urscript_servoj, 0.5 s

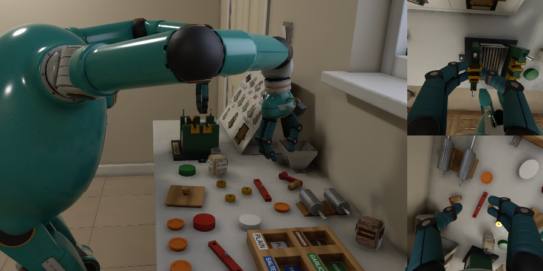R joints 92 96 -71 106 -85 80 27, 480 -408 957, 12 -4 -99, -99 -10 -12, 46, tips 0 -32 145, 12 31 147, -12 31 147. L joints 111 42 -76 90 -82 90 -38, 497 32 960, 0 0 -100, -35 -94 0, 16, tips 0 15 145, 12 -18 146, -12 -17 146. Torso joints 437. Base. Camera -103 -1102 1284, 45 84 -32, 89 -46 2
servoj([1.5982, 1.6721, -1.2423, 1.8498, -1.4769, 1.3975, 0.4792]) # right
rq_move(161) # right
set_thumb([0.000, -0.032, 0.145]) # right
set_index([0.012, 0.031, 0.147]) # right
set_middle([-0.012, 0.031, 0.147]) # right
servoj([1.9350, 0.7340, -1.3274, 1.5732, -1.4335, 1.5685, -0.6671]) # left
rq_move(223) # left
set_thumb([0.000, 0.015, 0.145]) # left
set_index([0.012, -0.018, 0.146]) # left
set_middle([-0.012, -0.017, 0.146]) # left
set_torso([0.437])
set_base([0.000, 0.000, 0.0000])

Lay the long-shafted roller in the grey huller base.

servoj([1.5658, 1.5246, -1.3463, 1.3841, -1.3833, 1.4052, 0.5299]) # right
set_index([0.012, 0.032, 0.147]) # right
servoj([1.9367, 0.7401, -1.3251, 1.5842, -1.4377, 1.5657, -0.6615]) # left
rq_move(253) # left
set_thumb([0.000, -0.012, 0.129]) # left
set_index([0.012, 0.006, 0.136]) # left
set_middle([-0.012, 0.007, 0.135]) # left
set_torso([0.435])
set_base([0.000, 0.000, -0.0001])
